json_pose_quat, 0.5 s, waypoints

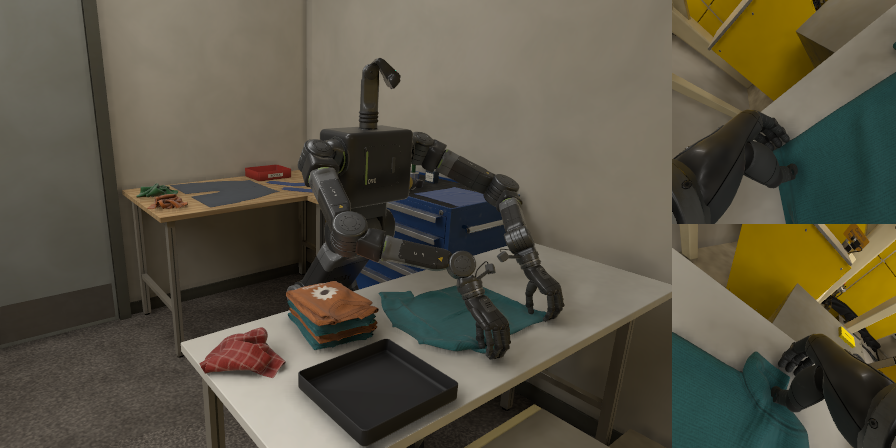R 628 -102 816, 0 0 -100, 100 0 0, 32, tips 14 24 124, 21 70 125, 4 70 125, -13 70 122, -28 72 109. L 587 180 816, -1 0 -100, -100 0 1, 35, tips 14 -22 125, 21 -72 125, 4 -72 125, -13 -72 122, -28 -73 110. Base. Camera 1303 -1098 1482, -77 57 -29, 59 81 2
{"right": {"position": [0.628, -0.102, 0.816], "rotation": [0.003, -0.707, -0.707, 0.000], "gripper": 0.032, "thumb": [0.014, 0.024, 0.124], "index": [0.021, 0.070, 0.125], "middle": [0.004, 0.070, 0.125], "ring": [-0.013, 0.070, 0.122], "little": [-0.028, 0.072, 0.109]}, "left": {"position": [0.587, 0.180, 0.816], "rotation": [0.001, 0.709, -0.706, -0.003], "gripper": 0.035, "thumb": [0.014, -0.022, 0.125], "index": [0.021, -0.072, 0.125], "middle": [0.004, -0.072, 0.125], "ring": [-0.013, -0.072, 0.122], "little": [-0.028, -0.073, 0.110]}, "base": [0.000, 0.000, 0.000]}

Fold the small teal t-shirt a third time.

{"right": {"position": [0.627, -0.102, 0.812], "rotation": [0.002, -0.706, -0.708, 0.000], "gripper": 0.022, "thumb": [0.015, 0.030, 0.124], "index": [0.021, 0.063, 0.125], "middle": [0.004, 0.063, 0.125], "ring": [-0.013, 0.062, 0.122], "little": [-0.028, 0.064, 0.109]}, "left": {"position": [0.581, 0.181, 0.813], "rotation": [0.000, 0.709, -0.705, -0.003], "gripper": 0.007, "thumb": [0.017, -0.041, 0.120], "index": [0.020, -0.061, 0.124], "middle": [0.004, -0.065, 0.124], "ring": [-0.013, -0.064, 0.122], "little": [-0.028, -0.065, 0.110]}}
